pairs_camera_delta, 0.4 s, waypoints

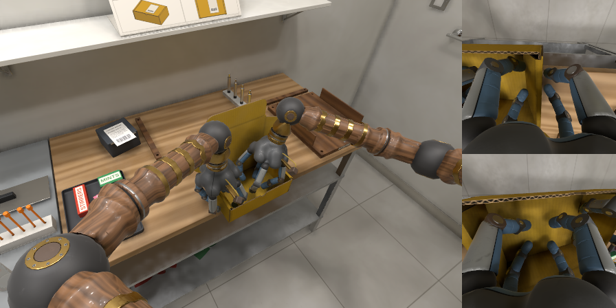R 82 95 930, -32 78 54, -92 -38 0, 56, tips 0 -35 176, 41 0 179, 0 40 179, -36 1 177. L -37 151 865, 1 68 73, -23 71 -66, 56, tips 0 27 179, 49 -1 179, 1 -49 179, -28 0 179. Base. Camera 1607, 3 -70 -72

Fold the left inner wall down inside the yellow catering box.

R: position x=-2 y=+5 z=+6 rotation rx=+0.0 ry=-0.5 rz=+0.6 grip=+6 thumb thumb_x=+0 thumb_y=-5 thumb_z=+3 index index_x=+0 index_y=+0 index_z=+0 middle middle_x=+0 middle_y=+0 middle_z=+0 ring ring_x=-5 ring_y=-1 ring_z=+2 | L: position x=-1 y=+0 z=+1 rotation rx=-0.3 ry=-0.3 rz=+0.3 grip=-8 thumb thumb_x=+0 thumb_y=-8 thumb_z=+0 index index_x=-1 index_y=+0 index_z=+0 middle middle_x=-1 middle_y=+0 middle_z=+0 ring ring_x=+8 ring_y=+0 ring_z=+0
